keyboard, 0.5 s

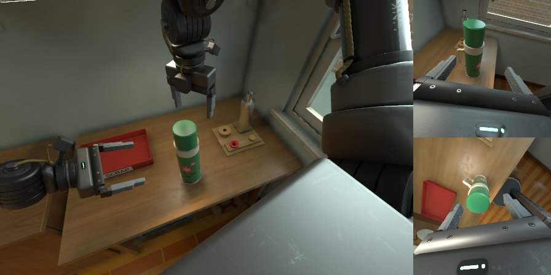R -36 301 365, 1 100 0, 89 -1 -46, 92. L -193 380 237, 81 37 46, 46 8 -88, 110. Base. Camera 659, 0 76 65, 100 0 0

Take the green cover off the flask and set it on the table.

R> a26 f29 s15 L> d42 f58 w24 i8 q16 l17
